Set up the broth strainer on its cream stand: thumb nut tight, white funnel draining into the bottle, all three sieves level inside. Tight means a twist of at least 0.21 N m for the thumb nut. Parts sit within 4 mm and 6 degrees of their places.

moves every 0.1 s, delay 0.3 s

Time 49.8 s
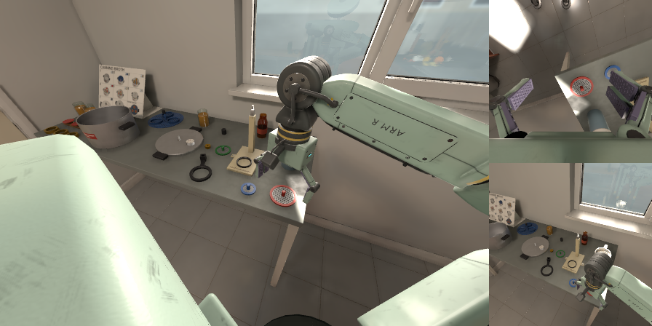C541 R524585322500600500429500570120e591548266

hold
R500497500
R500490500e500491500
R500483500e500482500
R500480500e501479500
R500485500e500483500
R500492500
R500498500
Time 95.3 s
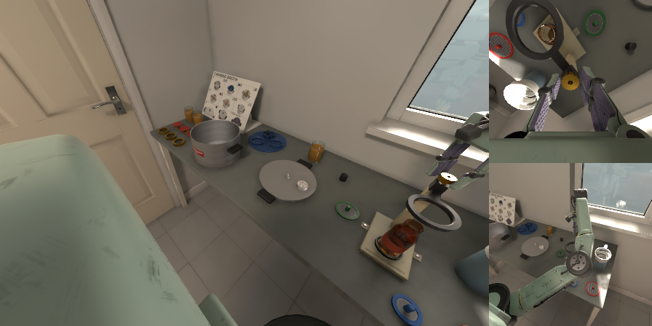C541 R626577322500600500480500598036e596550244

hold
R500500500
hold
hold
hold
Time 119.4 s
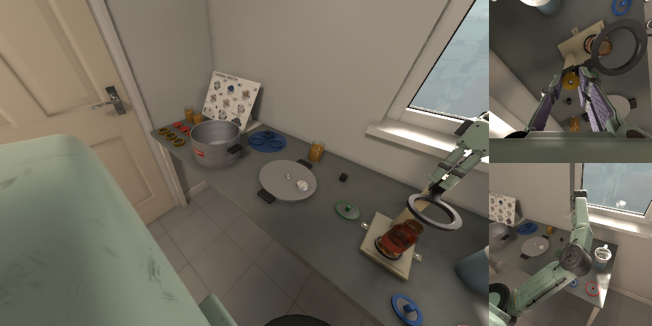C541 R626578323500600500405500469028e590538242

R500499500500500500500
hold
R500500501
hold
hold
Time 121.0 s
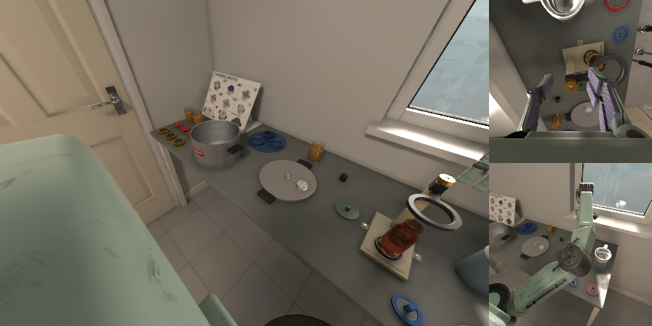C541 R631569315500600500421500439061e589537241

R516506481500480500512
R516507481500480500500
R516506480500480500513
R516506480500480500500
R515507481500480499516
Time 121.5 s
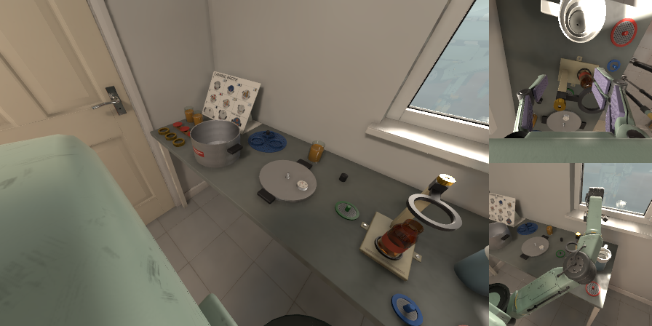C541 R639572305500600500448500415082e591540235

R515508481500481499500
R515508481499480500515
R514510482499480500500
R513513484500480500508
R511517486500480500500
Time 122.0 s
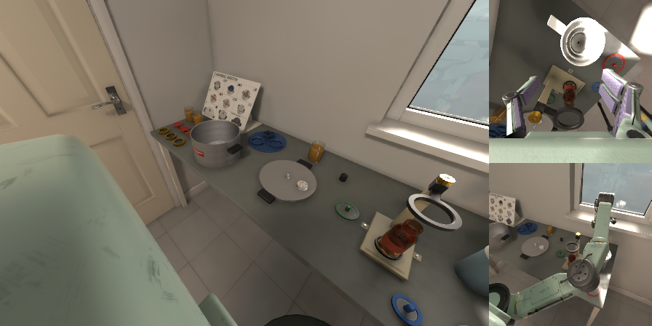C541 R647576295500600500481500402104e593544230

R510520488500481500506
R508524491500481500500
R506528493500480500500e505519490
R504529495500482499500
R503527496500485500500
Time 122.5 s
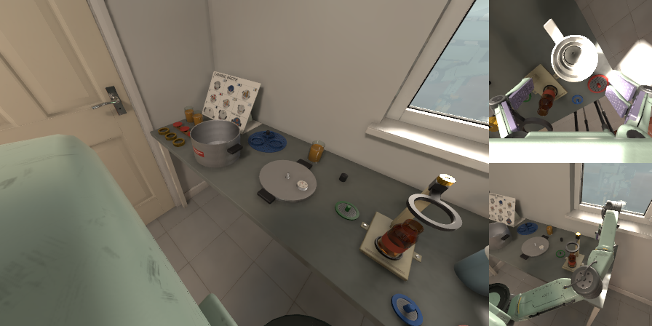C541 R654584287500600500518500402119e594549225

R501520499500489500500
R500513500500493500500
R500508500500496500500
R501504499
hold
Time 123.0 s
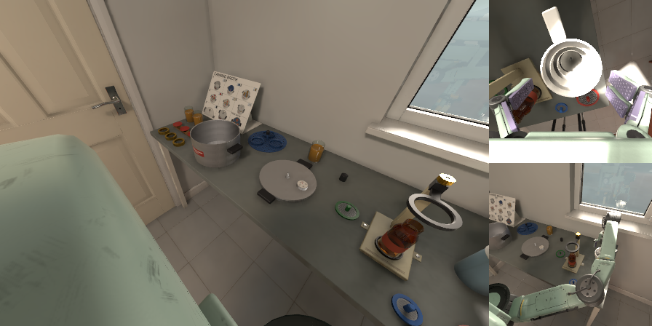C541 R655597285500600500544500410119e596558221

R500501500
hold
hold
R504504502
R507509503
R505513503
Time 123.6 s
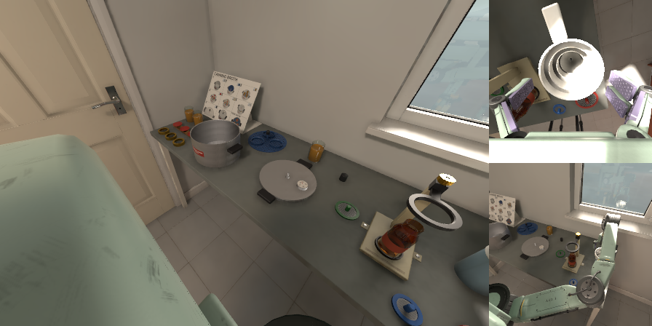C541 R655599285500600500546500411119e597559220

R502513501
R500510500
R500506500
hold
hold
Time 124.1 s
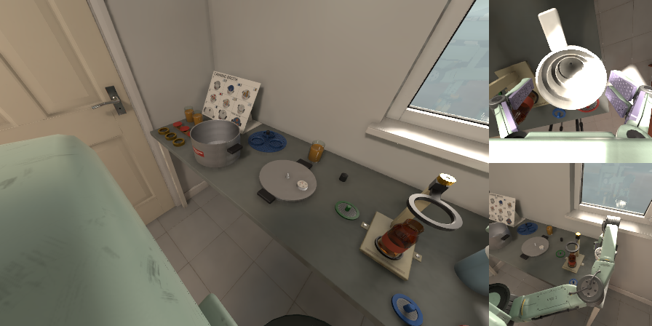C541 R657603286499600500546500411119e597561221

R500500500500500500473
hold
hold
hold
hold
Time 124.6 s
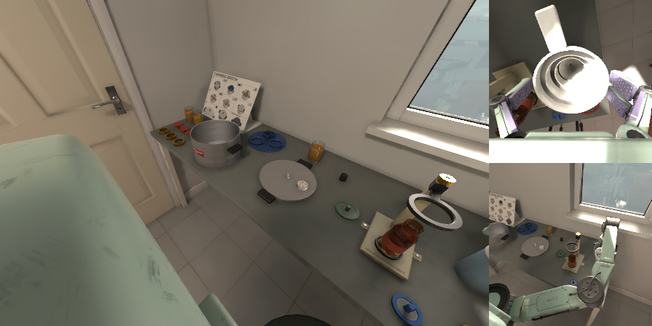C541 R657605286500600500546500411118e598562221

hold
hold
hold
R500493500
R500483500
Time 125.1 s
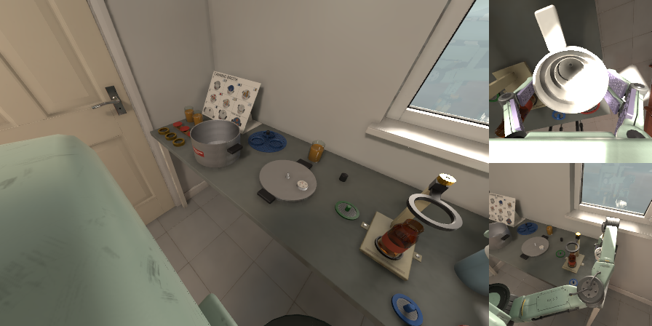C541 R657605286500600500546500411107e598562221

R500469500
R500459500
R500454500
R500453500500501499500
R499456501503505499500
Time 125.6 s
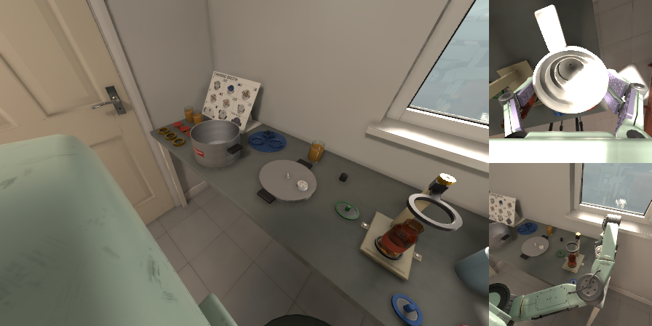C541 R657598286499600500546500411106e597558222

R498460501506511499500
R495465502508515499500
R492468502508517499500
R489471503508518500500
R486475504507519501500
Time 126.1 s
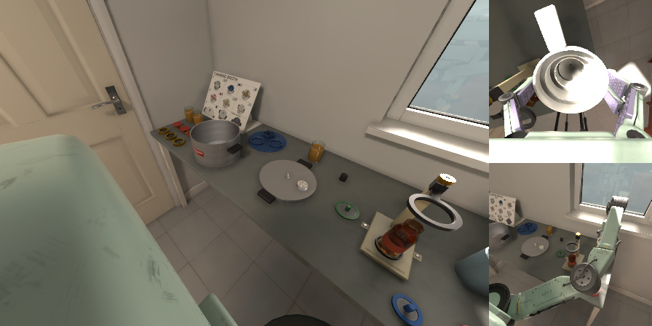C541 R657575286501600504539504408106e594548228

R482479505506519501500
R479482505505518502500
R476485505505519503500
R473488506505519504500
R472491506504519504500
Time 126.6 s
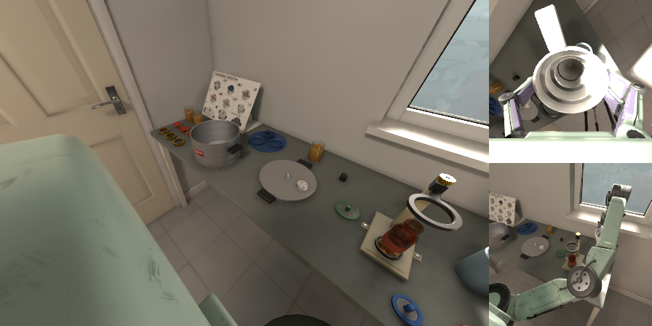C541 R650561288505599516507516402106e590542222

R472490506504519504500
R472491506504519504500e495498488
R472492506504519504500e500504491
R472493506503518505500e498502492
R471493507503519505500e499501494
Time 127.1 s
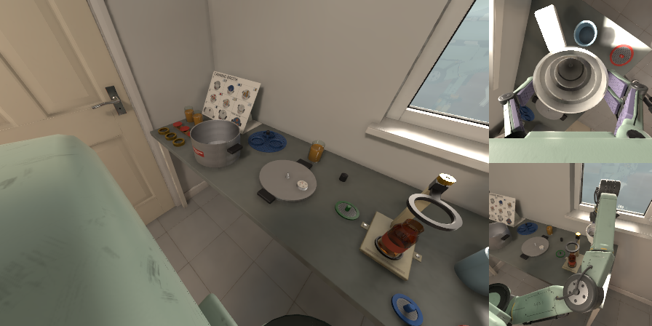C541 R637554291507597522472523407106e585537214

R471492507503519505500e500503496
R471493506502519506500e503506499
R472495506502519506500e503506500
R473498506502518506500
R476501505501517505500
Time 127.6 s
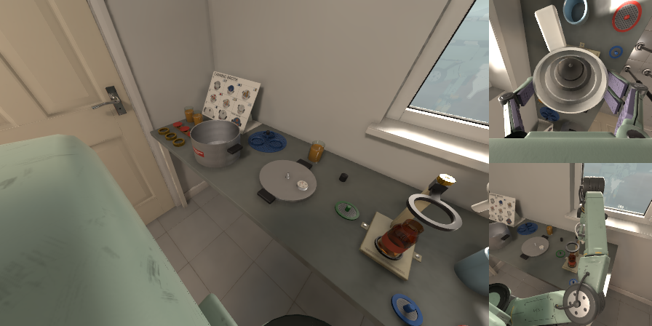C541 R622551295508596526440525424106e584538209

R480503504499516505500e499498500
R487505503499511504500
R494507502499506503500
R498505500499504502500
R499503500499502501500
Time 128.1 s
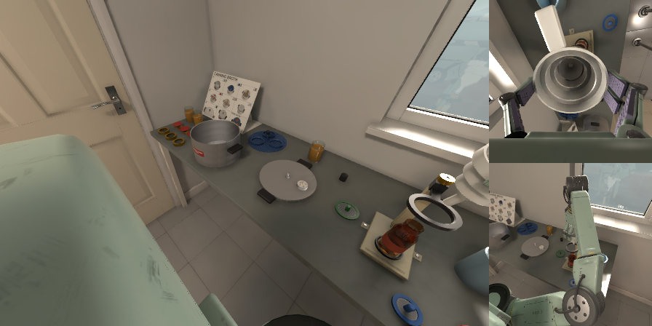C541 R609550298508597525417520448106e584538208

hold
R500501500
hold
hold
R501503502498500501500
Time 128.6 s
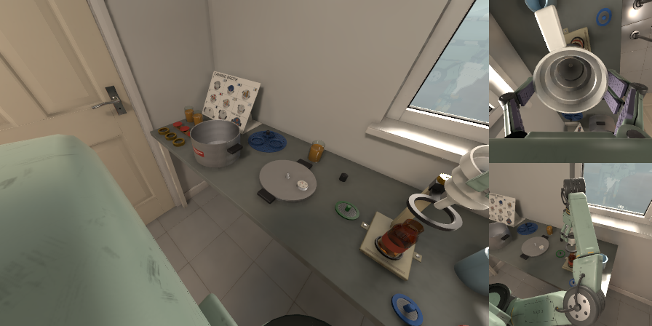C541 R607552298506597523413516454106e584539209

R501509505495500501500
R502517510491500502500
R504524514488501503500
R504530516487500503500
R503532514488500502500
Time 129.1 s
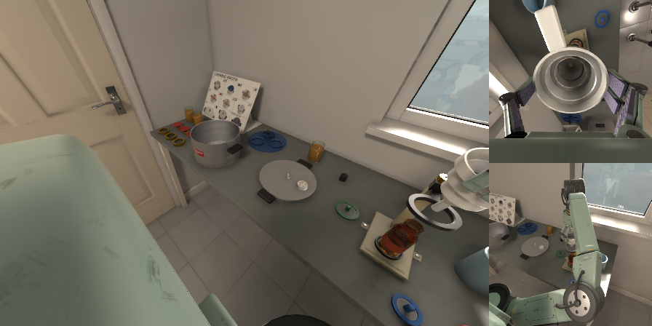C541 R607555300505598518413513453106e585538211

R502528508493500501500
R501522502497500501500
R500518499
R500515500e505510496
R500514500
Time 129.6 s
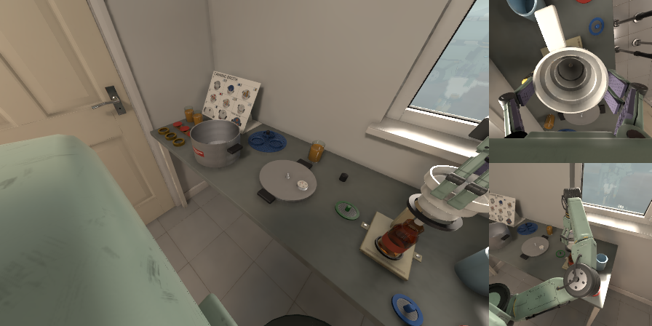C541 R609570306500600500412500452106e588538223

R500511500
R500507500
R500504500
R500502500
hold
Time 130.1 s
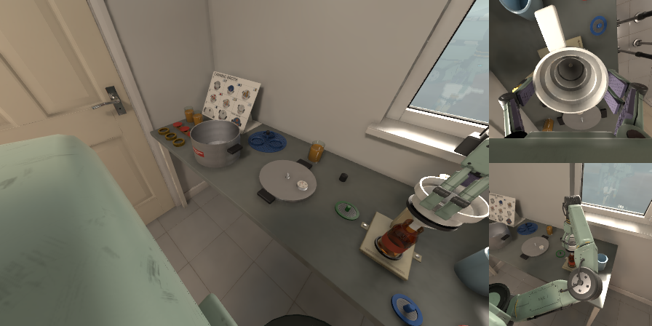C541 R609578306500600500412500452106e590543221

hold
R500502500500500500513
hold
R500501500
hold
hold
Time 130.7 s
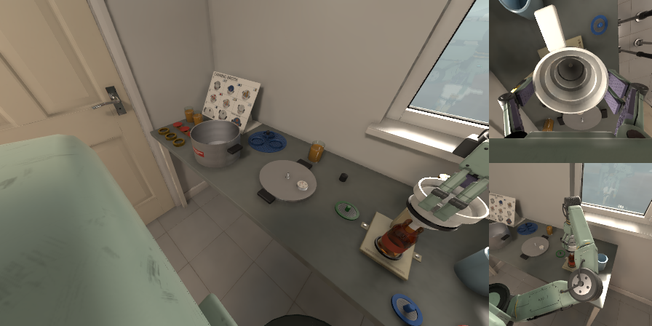C541 R609578306500600500412500452109e591543221

hold
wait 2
R500493500
R499485498500500500491
R496476487
R493472474500500500470
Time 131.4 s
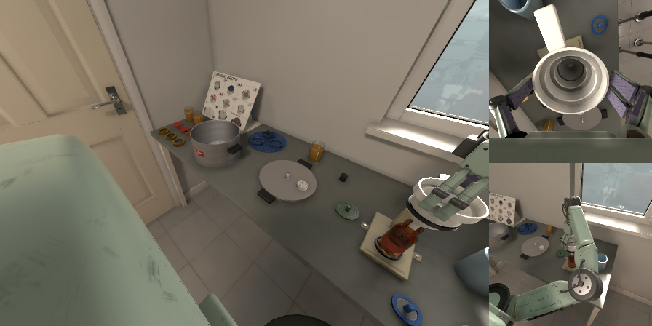C541 R609578306500600500412500452120e591543221

R489476460
R486486451500500500460e487503460
R486495446499500500460e489515455
R487505449499500501460e489519456
R489523460499500501460e486516459
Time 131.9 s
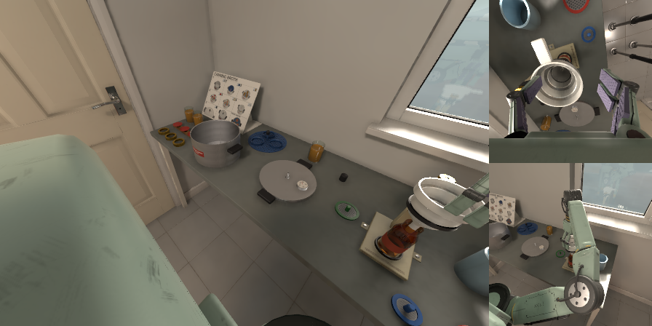C541 R605567293500600500412500452091e586539214

R492542473499500501462e484513463
R495553484e490516473
R497556490500500501477
R499556494
R499554496500500500494
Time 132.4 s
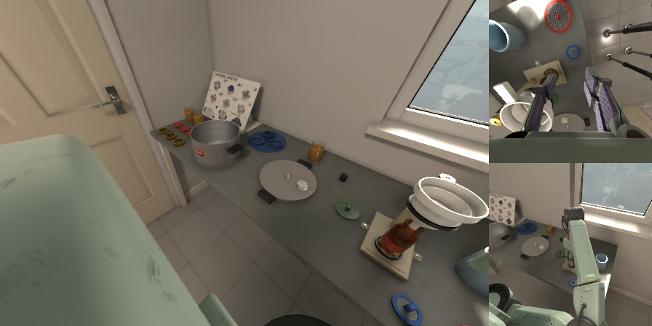C541 R599577273500600500412500452046e579546192

R499555497
R499554498e503528492
R500548499
R500541499
R499528499
